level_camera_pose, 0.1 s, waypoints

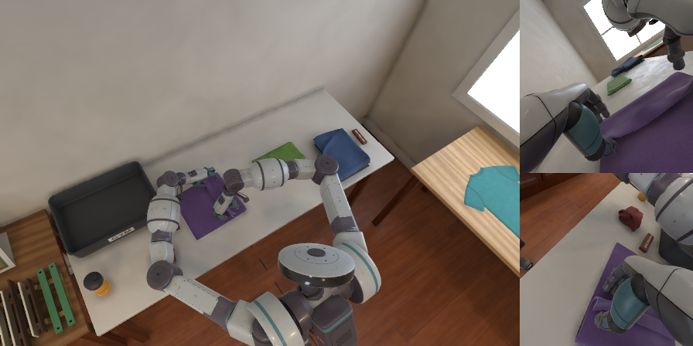R -27 1499 731, 31 93 19, -79 36 -49, 52, tips 22 21 153, 30 93 155, 6 95 154. L -152 1507 908, 35 90 25, -73 43 -53, 50, tips 22 -22 153, 30 -94 155, 6 -91 155. Base. Camera 1546, 7 84 54, 100 -8 0
R493875433531593519421536451052t500500500i500500500m500500500 L462877477535590525427543447050t500500500i500500500m500500500 B500500500

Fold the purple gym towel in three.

R494874433523596514418527450056t500499500i500503499m500501500 L463876477527594519423533445059t500506500i500498500m500495500 B500500501
